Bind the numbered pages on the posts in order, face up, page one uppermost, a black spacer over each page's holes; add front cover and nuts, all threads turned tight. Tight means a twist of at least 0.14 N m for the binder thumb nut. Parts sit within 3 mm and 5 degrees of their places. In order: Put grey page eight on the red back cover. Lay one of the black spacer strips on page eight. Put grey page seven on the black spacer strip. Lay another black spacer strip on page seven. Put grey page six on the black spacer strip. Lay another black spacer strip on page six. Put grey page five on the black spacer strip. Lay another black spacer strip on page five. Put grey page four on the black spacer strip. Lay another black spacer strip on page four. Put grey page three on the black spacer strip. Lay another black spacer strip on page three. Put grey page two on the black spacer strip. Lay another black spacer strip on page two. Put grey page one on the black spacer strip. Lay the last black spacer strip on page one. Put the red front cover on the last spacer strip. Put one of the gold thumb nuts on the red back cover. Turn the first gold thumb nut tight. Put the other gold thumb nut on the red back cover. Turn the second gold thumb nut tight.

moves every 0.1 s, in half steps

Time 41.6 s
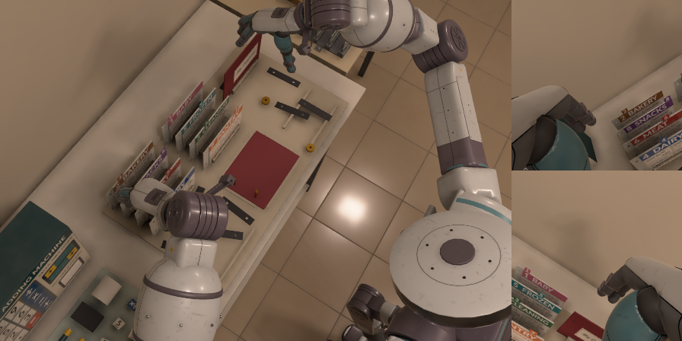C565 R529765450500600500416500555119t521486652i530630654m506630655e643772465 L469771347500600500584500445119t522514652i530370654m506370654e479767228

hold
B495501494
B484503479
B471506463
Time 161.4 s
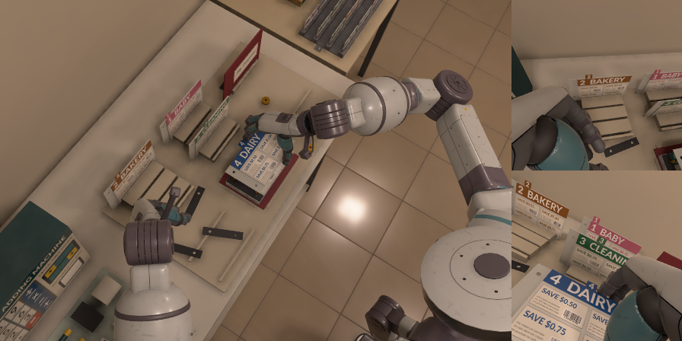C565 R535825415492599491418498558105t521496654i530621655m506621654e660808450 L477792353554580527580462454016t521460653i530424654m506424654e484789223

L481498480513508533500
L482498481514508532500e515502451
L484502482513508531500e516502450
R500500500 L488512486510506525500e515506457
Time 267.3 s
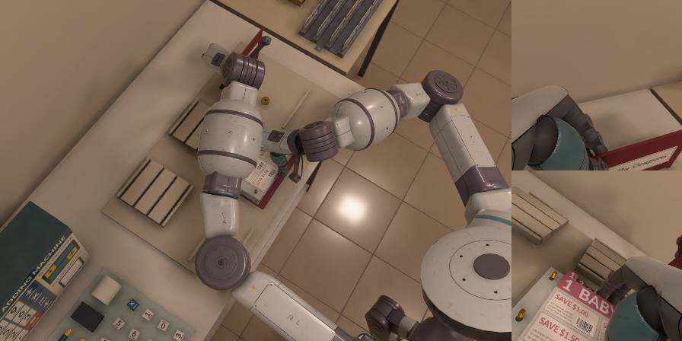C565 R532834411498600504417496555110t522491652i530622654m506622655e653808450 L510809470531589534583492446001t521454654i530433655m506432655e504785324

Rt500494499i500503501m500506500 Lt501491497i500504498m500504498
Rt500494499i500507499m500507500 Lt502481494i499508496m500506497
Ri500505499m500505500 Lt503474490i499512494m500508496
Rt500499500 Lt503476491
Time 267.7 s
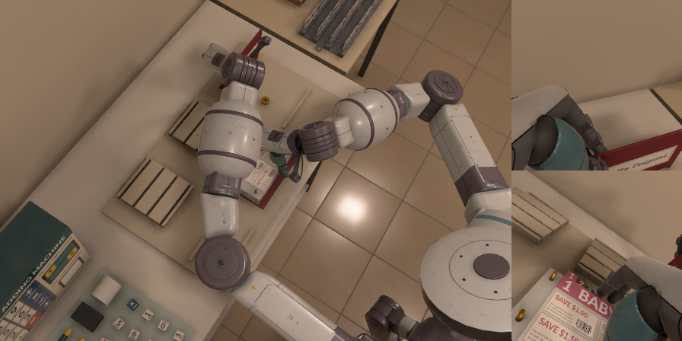C565 R532834411498600504417496555119t521485651i530630653m506629655e653808450 L510809470531589534583492446000t521451653i530433654m505432655e504785323

Lm501509496
Rt500501500 Li500513494
R500498500
hold
R500496500
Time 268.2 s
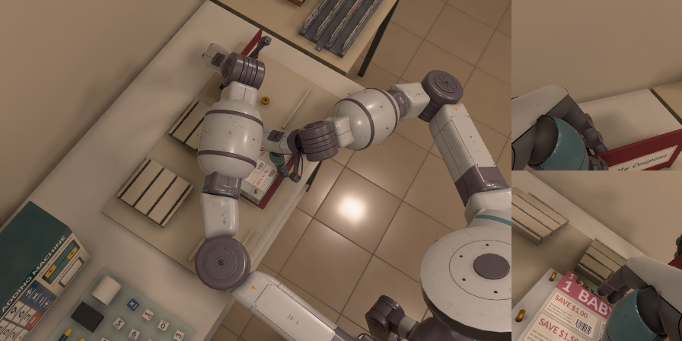C565 R532834411498600503417496555119t521486651i530630653m506630655e653808450 L510809470531589534583492446000t521451653i531433654m506432655e504785323

R500492500
R503472500
R507446504500498500500 L500496500
R526426513499494499500 L501478499e500484500
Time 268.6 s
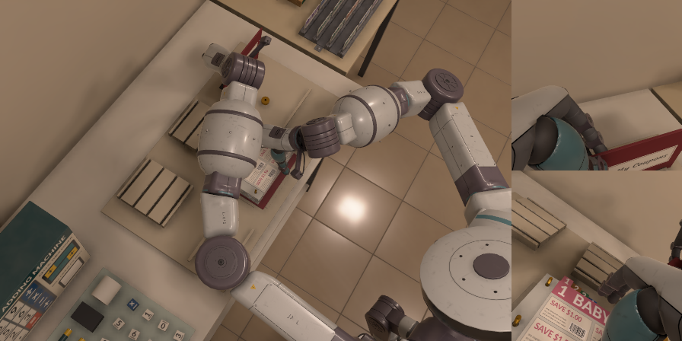C565 R533829411498600504417496555119t521486651i530630653m506630655e653806450 L510809470531589534583492446000t522451653i531433654m506432655e504785324

R545418525499490499500e546456512 L500460494500500497500e499474499
R558414531499486499500e560454511 L493444472498498493500
R561414531497486497500e563458508 L485442446495496487500
R558418528496486496500e560464506 L473462416492496479500
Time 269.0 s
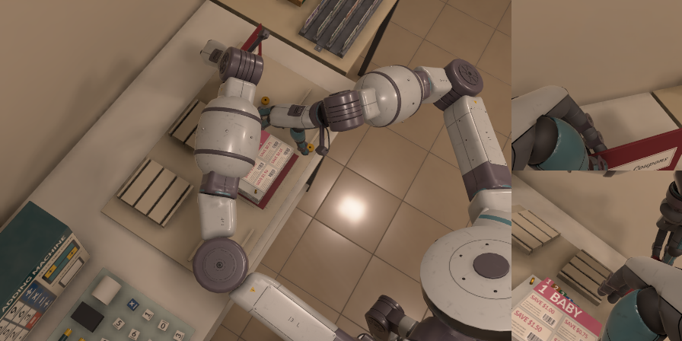C565 R544810417499600502412498547119t521486651i530630653m506630655e664797452 L509799464534588533584487447000t522451653i531432654m506432655e501780320

R554424527497486497500e554468503 L465484398490494475500
R545438525497488497500e544478502 L463498391489494474500
R532454518497492497500e527480500 L465498393487496472500
R516476512 L468498393487496472500
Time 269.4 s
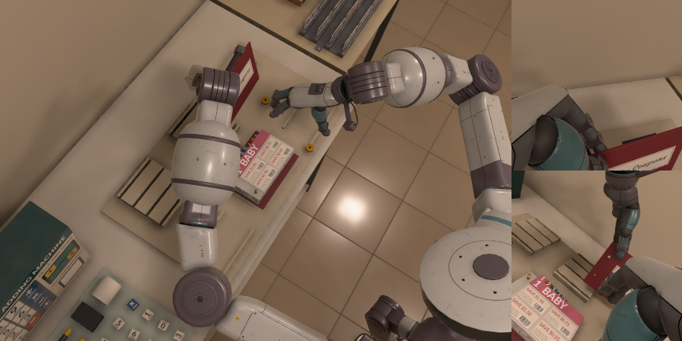C565 R553797422500600500408499540119t521486651i530630653m506630655e674791453 L503797445546584529583471452000t522451653i531432654m506432655e492782304

R504492504 L468498393487494472500
L466498391487494472500
L465498393487496475500e475516423
L466498391487496475500e476508422
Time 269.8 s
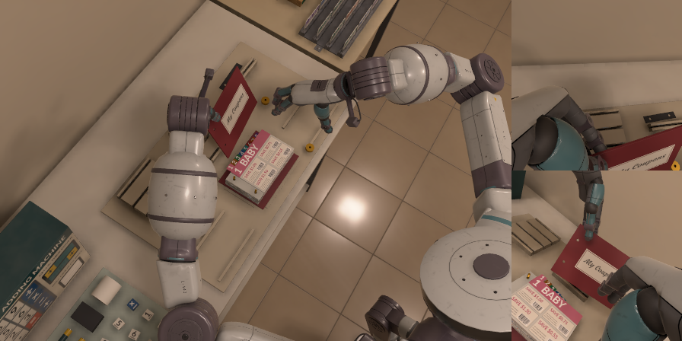C565 R555795423500600500408500539119t521486651i530630653m506630655e674790453 L495796419562575524577450459000t522451653i531432654m506432655e486786287

L468498390487496472500e480514420
L466498391487496472500e485518421
L466498391489496474500e486514426
L466500391489494474500e489514423
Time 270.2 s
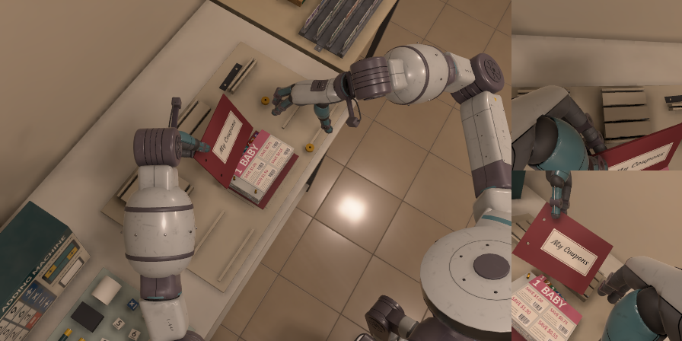C565 R555795422500600500408500539119t521486651i530630653m506630655e674790453 L489795396574564521567434467000t522451653i531432654m506433654e482789270

L466500391487494472500e492510425
L468498390487496472500
L469500391489496474500
L468500393489496474500
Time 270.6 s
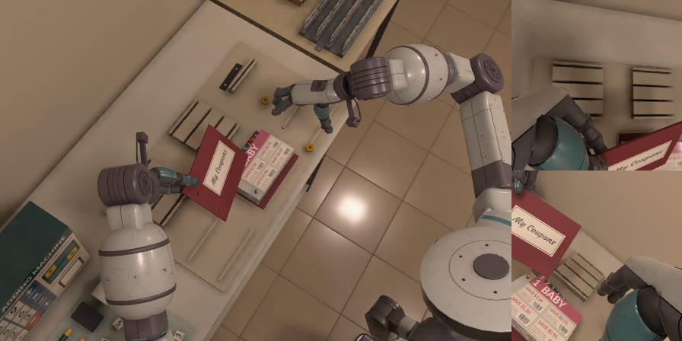C565 R555795423500600500408500539119t521486651i530630653m506630655e674791453 L483794373583551521555420476000t522451653i531432654m506433654e481792253

L468500390487496472500
L468500390487496472500t501478491i498515494e506506427
L468500390489494474500
L469500391487494475500
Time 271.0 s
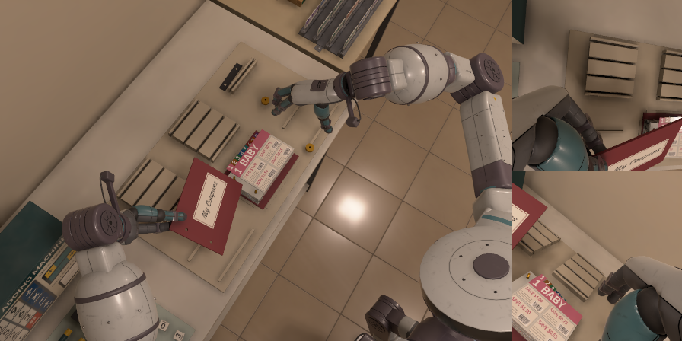C565 R555795423500600500408500539119t521486651i530630653m506630655e674790453 L477793353590538520541410484000t522451653i530432654m506433654e482794237

L469500397489496476500e511486431
L475500415492498479500e511480440
L481498437494498483500
L491500468
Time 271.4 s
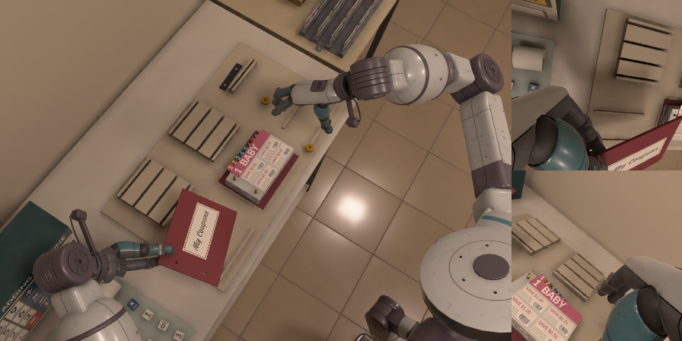C565 R555795422500600500408500539119t521486651i530630653m506630655e674790453 L471792332595524522526404492000t522451653i529432654m506433654e484792225

hold
L500502500
hold
hold
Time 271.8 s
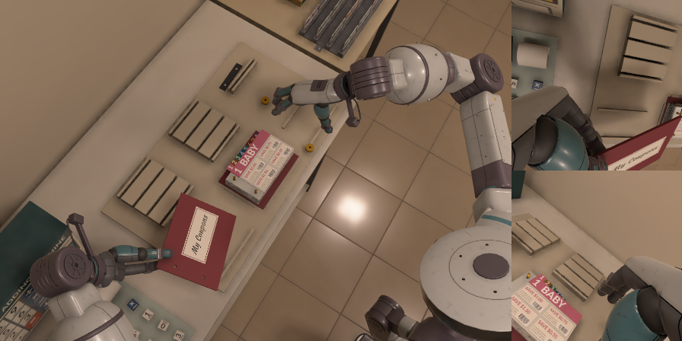C565 R555795423500600500408500539119t521486651i530630653m506630655e674790453 L471793331595523521525404493000t522451653i529432654m506433654e484792224

hold
R493496510500508500500t500507502i500494501m500497500
R484494523500518500500t500509502i500492501m500494500
R472504537500528500500i500493501m500491500
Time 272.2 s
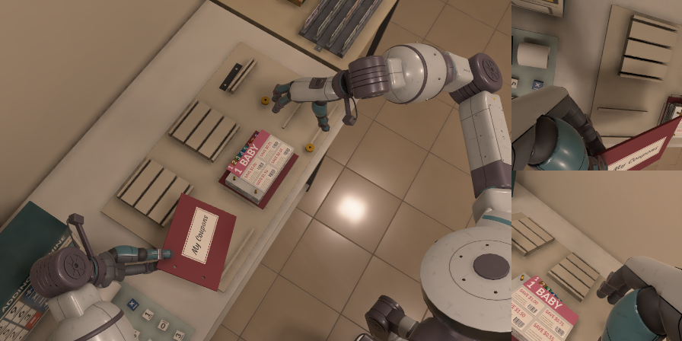C565 R553794425500600500411500545114t522491653i530624655m506627655e672790453 L471793330595524521525404493000t522451653i529432654m506433654e484792224

R465518544500534500500i500495500m500496500
R463528550501538501500i500496500m500496500
R464528551503538500500i500497500m500496500
R464526551503538500500t500498500m500499500e462498498 L500498500t500478492m500507497
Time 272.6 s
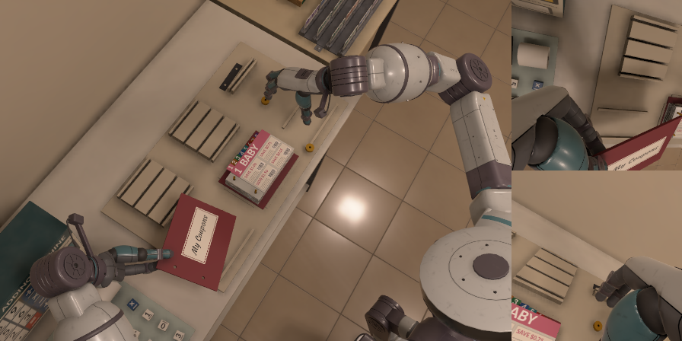C565 R546799435500600499426501567102t522496654i530618655m506620655e665791453 L471793330595524521526404493000t522451653i529432654m506433654e484792224

R463526550503538500500t500507501i500493501m500497500
R463526550501538501500t500501499i500499500m500499500
R462528551500538500500i500502500
R463528553501540499500t500498498
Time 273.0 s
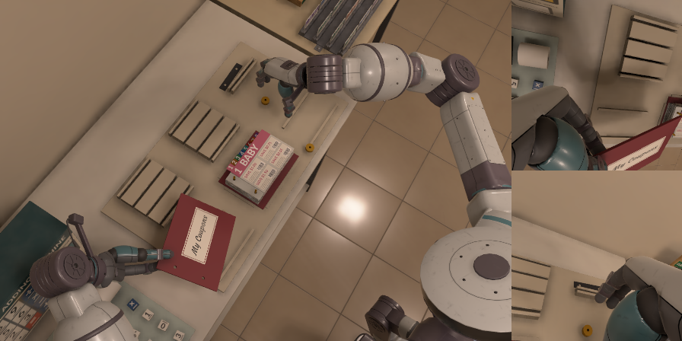C565 R538804446500600499447501585099t522498654i530616655m506618655e656792452 L471792330595524521526404493000t521451653i529432654m505433654e484792224

R463528550503540500500t500503501i500498500m500498500
R463528550503538500500t500512502i500491501m500495500e449500491
R464528551503538500500t500501500i500501500m499500500e447498490
R463526553503538500500t500504500i500501500m499500500e448500488
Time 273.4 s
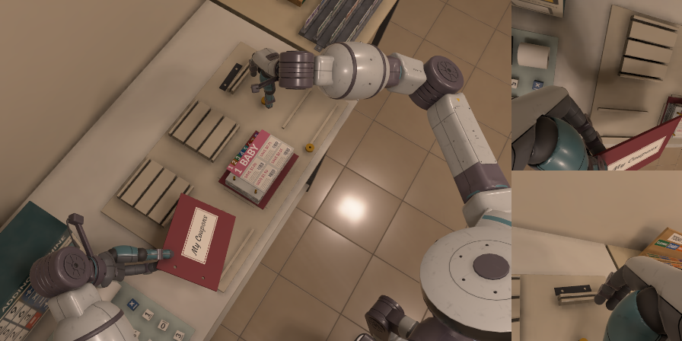C565 R531810456501600499470501595089t522504655i530612656m506615655e645792450 L471793330595524521526404493000t521451653i529432654m505433654e484792224

R462526551503538500500t500494499i500505499m500503500
R463526550503540500500t500496499
R463526550503540500500
R463526550503538500500
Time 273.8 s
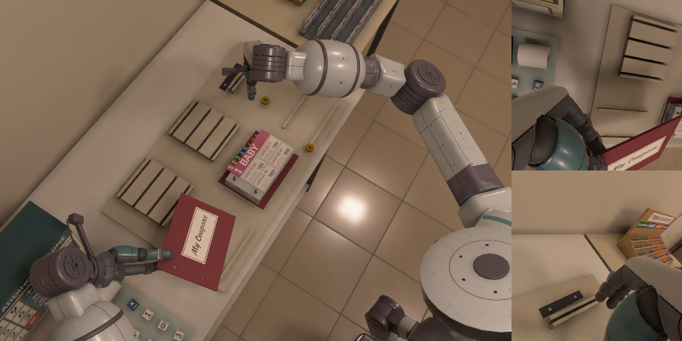C565 R523815467501600499499501600098t522499654i530617655m506618655e632793446 L471792330595524521526404493000t521451653i529432654m505433654e484792224

R463526550503538500500e438498476
R464528551503538500500e435494474
R463526553503538500500
R462526551501538501500
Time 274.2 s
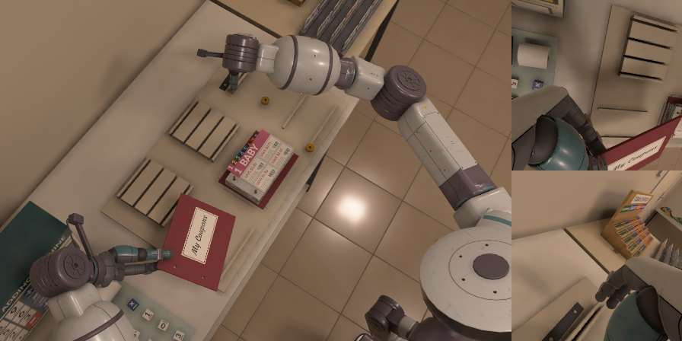C565 R515822479501600499530501595099t522499653i530618655m506618655e617792440 L471792330595524521526404493000t521451653i529432654m505433654e484792225

R463526547501536501500
R473532535504528501500
R484536521504516501500 Lt499478491i500516493
R495526512503508500500
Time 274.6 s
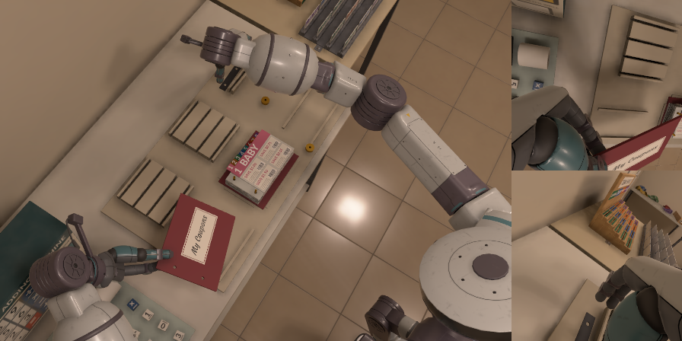C565 R509828487500600499549500587099t522499653i530618655m506618655e605793433 L471793330595524521525404493000t521451653i529432654m505433654e484792224

hold
hold
R500500497
R500504497
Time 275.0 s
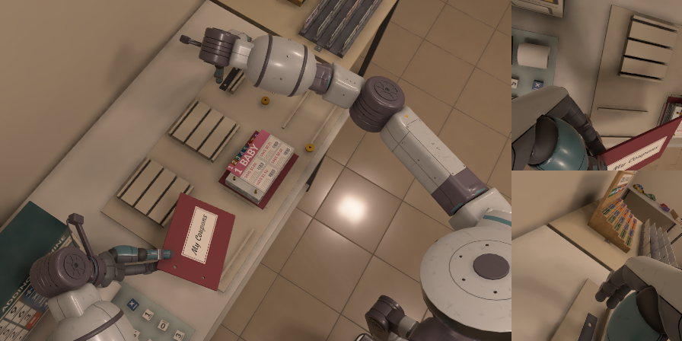C565 R509829487500600500550500587099t522499653i530618655m506618655e604794433 L471792330595524521525404493000t521451653i529432654m505433654e484792225

R503518500
R506532503
R506540503e512516505
R503538500
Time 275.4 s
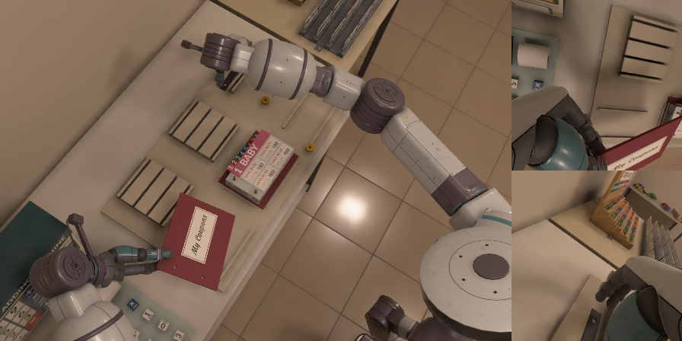C565 R509834487500600500550500587099t522499653i530618655m506618655e606797434 L471792330595524521525404493000t521451653i529432654m505433654e484792224

R501532499
R500528500
R501516501
R500508500
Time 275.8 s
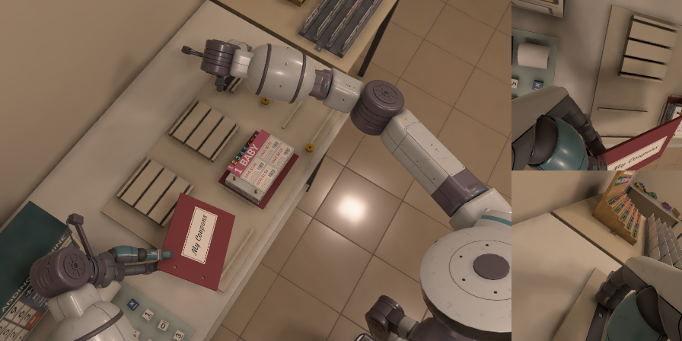C565 R510840487500600500550499587099t522498653i530618655m506618654e606799434 L471792330595524521525404493000t521451653i529432654m505433654e484792224

hold
hold
Rt500502500i500499500m500498500
R501506501t500506500i500495500m500495500
